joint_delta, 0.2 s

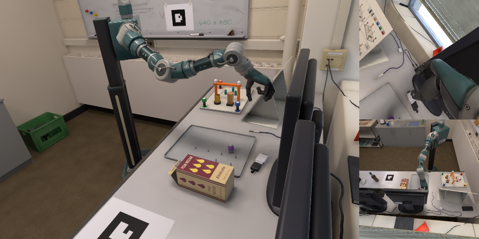R joints 49 49 2 51 43 -75 -22, 608 -598 985, 0 -1 -100, 99 -16 0, 47, tips 15 16 124, 24 78 126, 6 77 125, -10 40 66, -21 39 60. Torso joints 725. Base. Camera 249 -1470 1420, 2 87 -49, 99 -8 -10

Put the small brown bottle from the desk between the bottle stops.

R500500500500500500500501t500500500i500500500m500500500r500500500l501501500 B455487500
